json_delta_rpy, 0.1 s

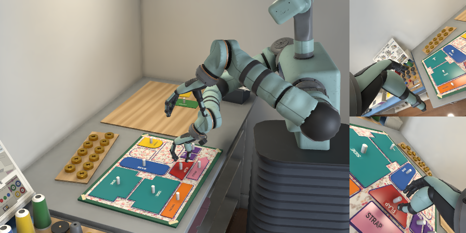R 457 109 54, 0 1 -100, 98 -22 0, 27, tips 12 20 105, 20 60 105, 5 59 106. L 418 375 372, 0 0 -100, -100 0 0, 81, tips 13 10 103, 18 -89 104, 3 -90 105. Base. Camera 327 1431 885, 10 -89 -44, -99 -12 0

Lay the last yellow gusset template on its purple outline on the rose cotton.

{"right": {"position": {"x": 1.6, "y": -17.8, "z": 3.9}, "rotation": {"roll": 0.0, "pitch": 0.0, "yaw": -1.0}, "grip": 0.35, "index": {"index_x": 0.0, "index_y": -0.9, "index_z": 0.2}}}
